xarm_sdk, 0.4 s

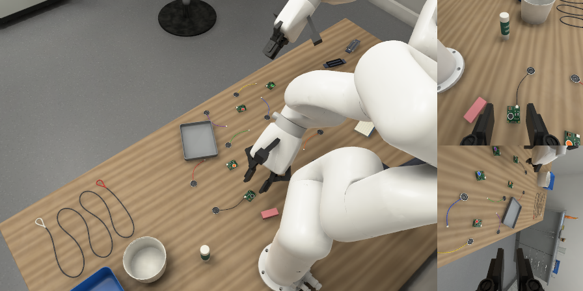R 453 -69 1005, 0 80 -60, 0 60 80, 16. L 241 226 883, -4 70 -72, 100 6 0, 42. Camera 17 617 1696, 38 -41 -83, -72 -69 1
right.set_servo_cartesian([453.3, -69.0, 1004.9, 126.8, 0.0, -180.0])
right.set_gripper_position(149)
left.set_servo_cartesian([241.4, 225.7, 883.0, -179.8, -44.3, 93.1])
left.set_gripper_position(398)

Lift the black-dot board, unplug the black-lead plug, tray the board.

right.set_servo_cartesian([453.3, -69.0, 1005.0, 126.8, 0.0, -180.0])
left.set_servo_cartesian([240.8, 225.1, 860.2, -179.9, -45.0, 90.9])
